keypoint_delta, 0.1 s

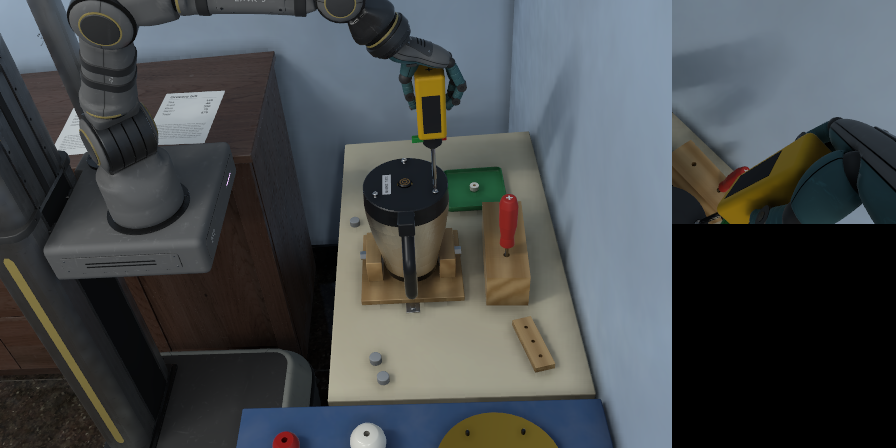R 68 575 878, 2 100 2, 100 -2 -5, 36, tips 12 12 104, 18 60 105, 4 61 105. Base. Camera 952, -9 67 74, 99 13 0

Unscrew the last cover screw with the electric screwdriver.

R500503499515500500486501502t503535489i499477492m500487495
